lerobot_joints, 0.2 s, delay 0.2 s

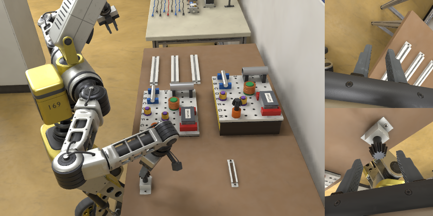R joints 92 127 -91 127 -69 102 63, 135 -416 113, -20 35 -91, -87 -50 0, 61. L joints 91 89 -68 114 -98 101 -76, 378 456 224, 28 20 -94, 95 -16 25, 26. Torso joints 391. Base. Camera -155 -1159 976, 35 71 -61, 88 -48 -6
{"right_j1.pos": 91.7, "right_j2.pos": 126.5, "right_j3.pos": -91.1, "right_j4.pos": 127.2, "right_j5.pos": -69.4, "right_j6.pos": 102.1, "right_j7.pos": 63.1, "right_grip.pos": 55, "left_j1.pos": 91.4, "left_j2.pos": 89.2, "left_j3.pos": -68.0, "left_j4.pos": 114.4, "left_j5.pos": -97.9, "left_j6.pos": 101.0, "left_j7.pos": -75.8, "left_grip.pos": 24, "t1.pos": 391.0, "forward.pos": 0.0, "left.pos": 0.0, "turn_left.pos": 0.0}

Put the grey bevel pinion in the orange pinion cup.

{"right_j1.pos": 86.1, "right_j2.pos": 127.2, "right_j3.pos": -95.8, "right_j4.pos": 130.2, "right_j5.pos": -72.8, "right_j6.pos": 92.9, "right_j7.pos": 61.6, "right_grip.pos": 55, "left_j1.pos": 91.4, "left_j2.pos": 89.1, "left_j3.pos": -67.9, "left_j4.pos": 114.4, "left_j5.pos": -97.9, "left_j6.pos": 101.2, "left_j7.pos": -75.9, "left_grip.pos": 24, "t1.pos": 390.3, "forward.pos": 0.0, "left.pos": 0.0, "turn_left.pos": 0.0}
